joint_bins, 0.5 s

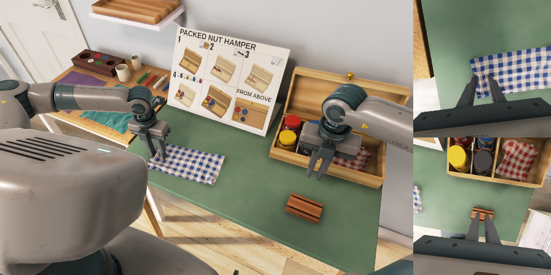R joints 104 54 -102 120 -83 86 -111, 519 -281 919, 0 0 -100, -8 -100 0, 14. L joints 86 50 -99 116 83 -79 67, 534 244 793, 0 -3 -100, 0 -100 3, 35. Torso joints 624. Base. Camera 28 -169 1569, 61 26 -75, 33 -94 -5

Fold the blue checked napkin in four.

128 128 128 128 128 128 128 29 128 128 128 130 127 127 130 5 128 128 128 128
